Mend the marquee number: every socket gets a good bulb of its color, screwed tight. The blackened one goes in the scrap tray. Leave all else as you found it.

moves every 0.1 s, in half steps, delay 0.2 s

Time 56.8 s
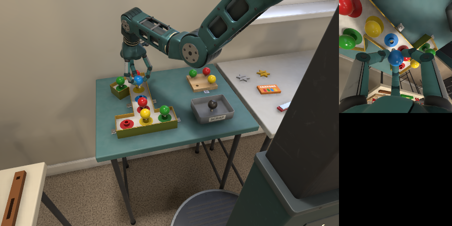C543 R468627434509598484548482414032t500477652i521512652m478513652e521568384

hold
hold
hold
hold
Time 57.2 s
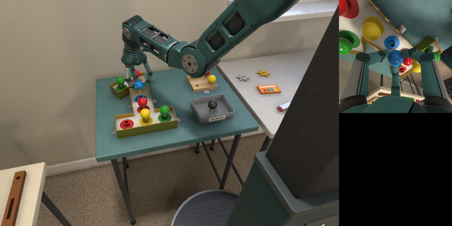C543 R468631434509598485548482414032t500477652i521512652m478513652e521574384

R502510501
R502520501
R502526501
R500526500502500501500
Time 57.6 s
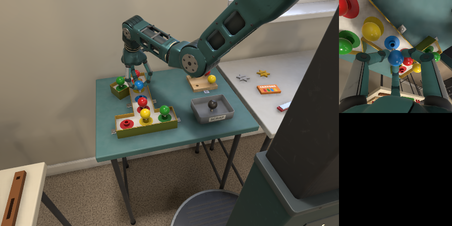C543 R468632434509598485548482414032t500477652i521512652m478513652e521574384

R500518500
R500510500
R500506500
R499506502
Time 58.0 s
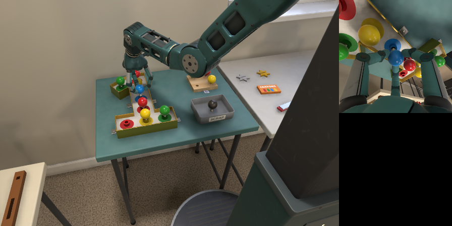C543 R468637435509599485548483414032t500477652i521512652m478513652e521574384

R499506502
R500504503
R499502502t500520490i476486486m525485486
hold
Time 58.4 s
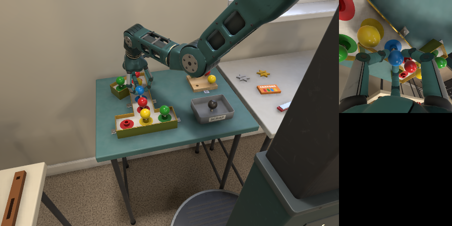C543 R468638435509598485548483414032t500476652i521512651m478513651e521574384

hold
R499502502500526500500
R502502501500556500500
R502502501502580501500
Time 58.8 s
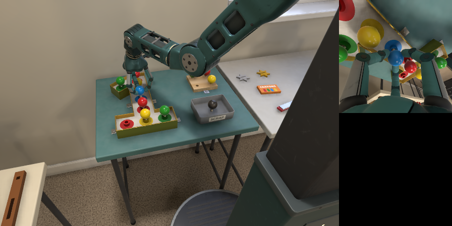C543 R468638435508598484546482413032t500476652i521512651m478513651e520573385

R502502501503598500500
R500502500501606498500
R500502500501606498500
R500502500501606498500
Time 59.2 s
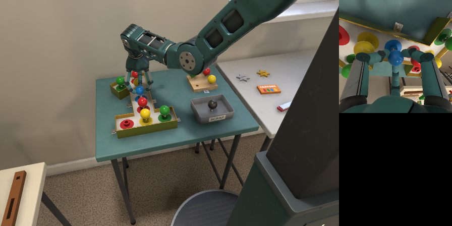C543 R468638435499598482495482402032t500476652i521512651m478513651e518572385

R500502500501606498500
R500502500501606498500
R498502499501606498500
R497502500500608500500
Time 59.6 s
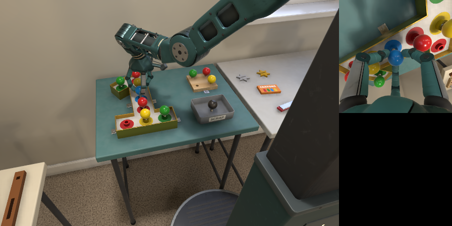C543 R469638434486598489421482442032t500476652i521512651m478513651e512566389

R497502500500608500500
R497502500500606500500
R496502502498606499500
R496502502498608499500t500521490m524485487
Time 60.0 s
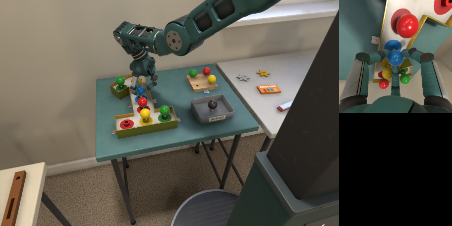C543 R469639434482598503403482516032t500476652i521512651m478513651e509560394

R496502502500608500500
R498502503500606500500i476487487m524485486
R498502503499606502500
R497502505499608502500t500521489m524485486
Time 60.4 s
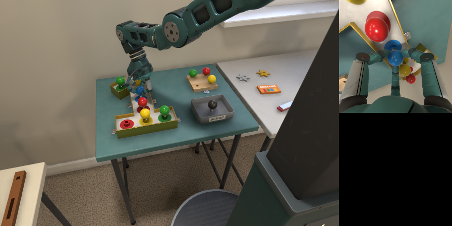C543 R468639434490598515443482580032t500476652i521512651m478513651e510559396

R497502505499608502500m524485486
R499502504499606502500m524485486
R499502504499606502500m524485486
R499502504499606502500m524485487
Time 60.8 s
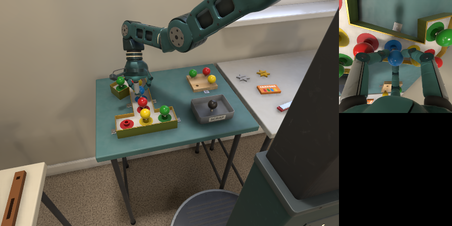C543 R468639434504598518518482597032t500476652i521512651m478513651e514564395

R501502506500604503500m524484486
R501500506500590503500m524484486
R500500503500570503500m524484486
R500500503500540503500m524484486
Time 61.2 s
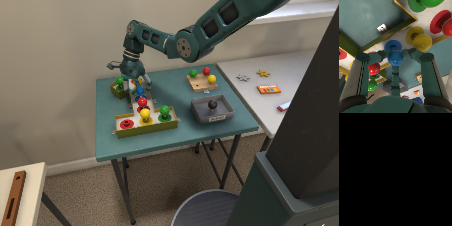C543 R468639434514598512575482564032t500476652i521512651m478513651e518568392

Rm524484486
R502500501m524484486
Rm524484486
Rt500516493i482490491m518488491
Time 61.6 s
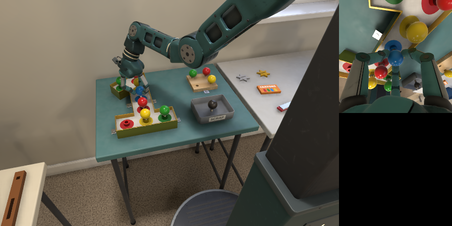C543 R468639434516598506592482536032t500476652i521512651m478513651e520570390

R502500501500500500500t500506498i494496498m507496498
Rt500499500i501500500m499500500
R502500501500498500500t500499500
R502498501499490502500t500499500i501501500m499501500
R503498500499470502500t500499500i502501500m498501500
R501498498500446500500t500499499
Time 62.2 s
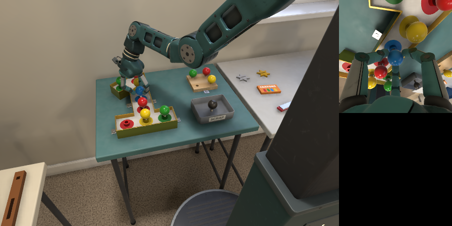C543 R468639434516598507590482539037t500473652i522513652m476514652e520570390

R501498498500420500500
R501496498500400500500t500500499m501500500
R503496500500394500500
R503496500498394499500
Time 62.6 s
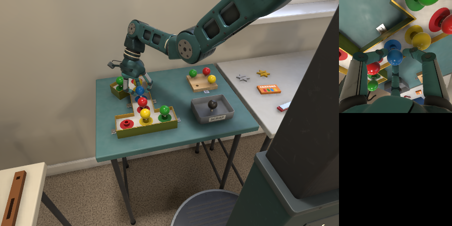C543 R468638434510598515556482581040t500471652i524514652m475515652e517567393

R503498500498392499500
R502498501500392500500
R502500501500392500500t500502500
R500498500500392500500
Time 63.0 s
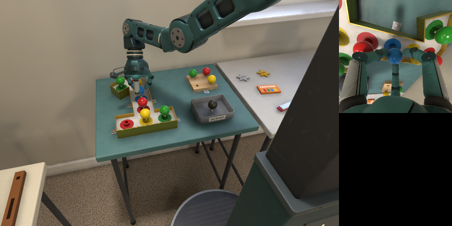C543 R468638435496598517480482596040t500471652i524514652m476514652e512561396

R500498500500394500500t500502499
R500500503500394500500t500502499
R500500503501394498500
R500500503501392498500
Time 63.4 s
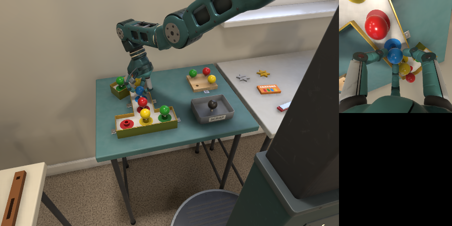C543 R468638435485598509417482552039t500472652i524514652m476514652e509559396

R500500500500392500500
R500500500500394500500
R499500502500392500500
R499500502501392498500
